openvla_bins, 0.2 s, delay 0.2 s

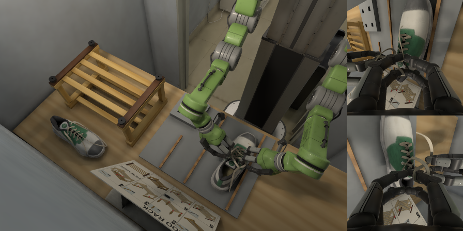R 190 142 931, 51 67 54, 65 10 -75, 0, tips 18 0 139, 18 10 145, -18 7 131, -18 -7 131. L 270 167 913, -44 14 89, 70 67 24, 0, tips 18 2 142, 18 -9 144, -18 -7 144, -18 5 142. Base. Camera 1024, -4 -49 -87

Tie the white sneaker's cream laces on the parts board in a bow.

128 128 128 128 128 128 0 128 128 128 128 128 128 128 128 128 128 128 128 128 128 128 128 128 128 0 128 128 128 128 128 128 128 128 128 128 128 128 128 128 128
